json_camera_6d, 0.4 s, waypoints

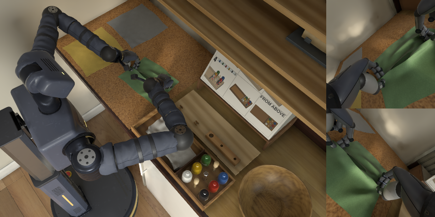R -7 -98 1578, 3 45 89, 47 -79 39, 0, tips 17 44 122, 24 57 125, 6 55 124, -10 43 56, -22 42 51. L -157 -207 1644, 2 49 87, -73 61 -32, 7, tips 16 -40 121, 23 -63 124, 6 -62 123, -10 -41 63, -21 -39 57. Base. Camera 1332, 0 -50 -87
{"right": {"position": [-0.007, -0.098, 1.578], "rotation": [-0.883, -0.405, 0.237, 0.469, -0.794, 0.388], "gripper": 0.000, "thumb": [0.017, 0.044, 0.122], "index": [0.024, 0.057, 0.125], "middle": [0.006, 0.055, 0.124], "ring": [-0.010, 0.043, 0.056], "little": [-0.022, 0.042, 0.051]}, "left": {"position": [-0.157, -0.207, 1.644], "rotation": [0.685, 0.630, -0.367, -0.729, 0.605, -0.320], "gripper": 0.007, "thumb": [0.016, -0.040, 0.121], "index": [0.023, -0.063, 0.124], "middle": [0.006, -0.062, 0.123], "ring": [-0.010, -0.041, 0.063], "little": [-0.021, -0.039, 0.057]}, "base": [0.000, 0.000, 0.000]}

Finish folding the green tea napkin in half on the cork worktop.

{"right": {"position": [-0.007, -0.098, 1.578], "rotation": [-0.883, -0.405, 0.237, 0.469, -0.794, 0.388], "gripper": 0.000, "thumb": [0.018, 0.060, 0.115], "index": [0.022, 0.048, 0.121], "middle": [0.005, 0.047, 0.120], "ring": [-0.010, 0.043, 0.056], "little": [-0.021, 0.041, 0.051]}, "left": {"position": [-0.160, -0.203, 1.644], "rotation": [0.684, 0.632, -0.364, -0.729, 0.608, -0.314], "gripper": 0.000, "thumb": [0.017, -0.052, 0.117], "index": [0.022, -0.054, 0.122], "middle": [0.006, -0.054, 0.121], "ring": [-0.010, -0.041, 0.059], "little": [-0.021, -0.040, 0.054]}, "base": [0.000, 0.000, 0.000]}
